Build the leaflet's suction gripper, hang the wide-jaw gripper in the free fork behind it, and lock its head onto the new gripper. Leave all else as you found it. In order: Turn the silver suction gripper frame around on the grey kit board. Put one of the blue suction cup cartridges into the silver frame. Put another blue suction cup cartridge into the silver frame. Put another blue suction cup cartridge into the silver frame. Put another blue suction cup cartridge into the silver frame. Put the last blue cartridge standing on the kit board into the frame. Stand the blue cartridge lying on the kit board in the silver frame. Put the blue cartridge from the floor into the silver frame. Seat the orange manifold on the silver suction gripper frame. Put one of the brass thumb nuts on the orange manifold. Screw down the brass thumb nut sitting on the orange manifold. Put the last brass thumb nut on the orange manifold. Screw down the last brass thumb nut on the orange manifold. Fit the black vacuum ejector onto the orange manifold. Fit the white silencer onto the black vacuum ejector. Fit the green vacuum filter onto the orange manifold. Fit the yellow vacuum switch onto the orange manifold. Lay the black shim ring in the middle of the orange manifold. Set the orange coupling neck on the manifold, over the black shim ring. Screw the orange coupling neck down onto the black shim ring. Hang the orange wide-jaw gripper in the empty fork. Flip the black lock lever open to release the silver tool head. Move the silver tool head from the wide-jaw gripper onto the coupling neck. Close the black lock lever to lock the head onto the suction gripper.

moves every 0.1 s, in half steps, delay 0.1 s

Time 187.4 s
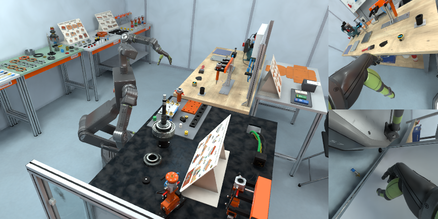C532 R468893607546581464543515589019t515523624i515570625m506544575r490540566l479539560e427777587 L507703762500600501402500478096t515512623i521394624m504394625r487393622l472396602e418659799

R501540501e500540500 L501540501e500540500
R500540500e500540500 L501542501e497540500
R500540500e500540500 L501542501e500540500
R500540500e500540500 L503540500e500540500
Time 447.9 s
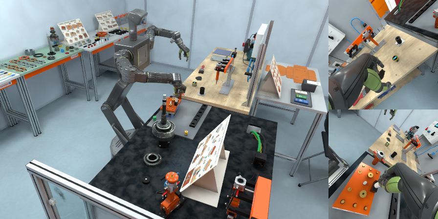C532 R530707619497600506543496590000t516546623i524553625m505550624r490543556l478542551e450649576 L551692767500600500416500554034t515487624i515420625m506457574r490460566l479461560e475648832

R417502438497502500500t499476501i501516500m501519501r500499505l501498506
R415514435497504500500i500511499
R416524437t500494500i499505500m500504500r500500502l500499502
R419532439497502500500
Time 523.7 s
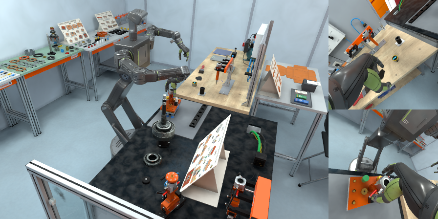C532 R519701623500600500439500579074t524502624i523592626m502591625r490540566l479539560e466654583 L551692767500600500416500554034t515487624i515420625m506457574r490460566l479461560e475647832

R496476499500492500500t503503500m504501500e508482506
R499470499t493499500
R500464500t488496500
R499456499t489496500
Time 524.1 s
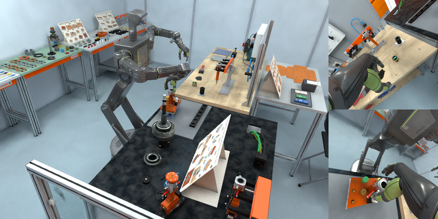C532 R518696623500600500435500576072t524505625i523592626m506592625r490540566l479539560e467651583 L551692767500600500416500554034t515487624i515420625m506457574r490460566l479461560e475648832

R497456500
R497462500
R496476499
R499488499t499500500
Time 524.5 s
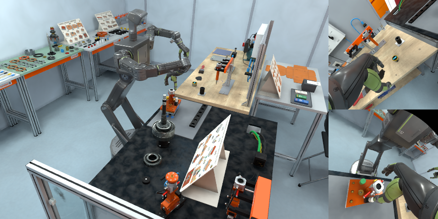C532 R518688623500600500435500576075t516502625i523592626m506592625r490540566l479539560e467648584 L551692767500600500416500554034t515487624i515420625m506457574r490460566l479461560e475648832

hold
hold
hold
hold
B498498503
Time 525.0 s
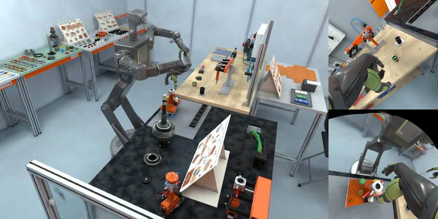C532 R518687623500600500435500576075t515502625i523592626m506592625r490540566l479539560e468647584 L551692767500600500416500554034t515487624i515420625m506457574r490460566l479461560e475648832

B494494508
B489489513
B485484518
B481480523
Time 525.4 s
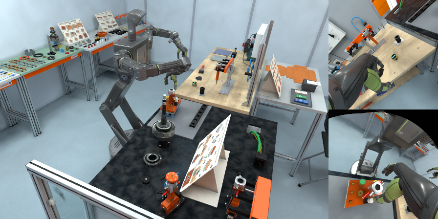C532 R517688623500600500433500574075t515502625i523592626m506592625r490540566l479539560e467647583 L545693768500600500414500552034t515487624i515420625m506457574r490460566l479461560e469648831

B478477528
B474473533
B471469538
B468465542
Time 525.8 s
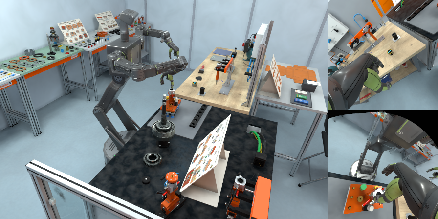C532 R511687624500600500427500569075t515502625i523592626m506592625r490540566l479539560e464647580 L528692771500600500411500545034t515487624i515420625m506457574r490460566l479461560e446648828

B465461546
B462458549
B460455552
B458453555
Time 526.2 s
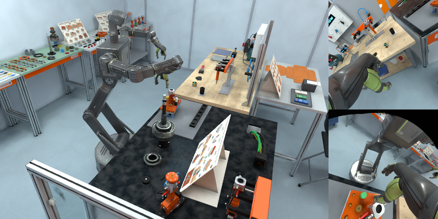C532 R500687625500600500418500557075t515502625i523592626m506592625r490540566l479539560e461647575 L495692773500600500405500531034t515487624i515420625m506457574r490460566l479461560e410648818

B456451558
R499500499 B454449561
B453447562
B452446563
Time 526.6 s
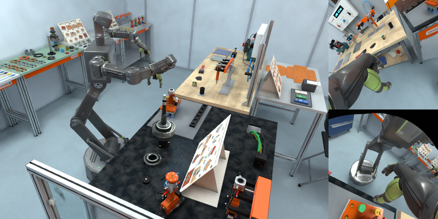C532 R488687624500600500409500541075t515502625i523592626m506592625r490540566l479539560e458647568 L456692769500600500401500514034t515487624i515420625m506457574r490460566l479461560e366648798

B451445565
B451444565
B451444565
B451444565
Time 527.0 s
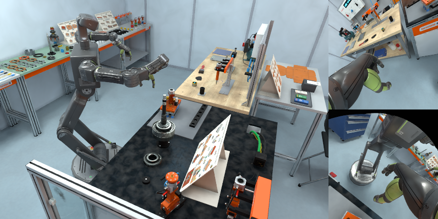C532 R476687621500600500403500525075t515502625i523592626m506592625r490540566l479539560e456647560 L420692758500600500400500496034t515487624i515420625m506457574r490460566l479461560e322648768

B451445565
B452446563
B454448561
B455449559
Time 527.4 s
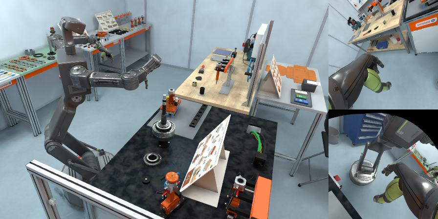C532 R462687614500600500400500504075t515502625i523592626m506592625r490540566l479539560e456647552 L378692736500600500403500475034t515487624i515420625m506457574r490460566l479461560e284648729

B457451557
B459454555
B461457552
B463460548
